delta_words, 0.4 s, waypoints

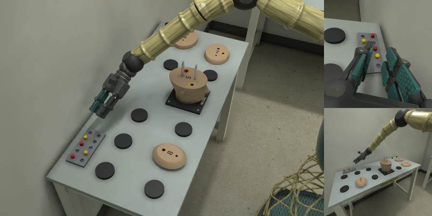R -238 1010 931, -57 53 -63, -74 0 67, 26. Base. Camera 1932, 0 73 68, 100 0 0

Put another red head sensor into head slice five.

R left 69 down 46 near 76 cw 1 B500500500
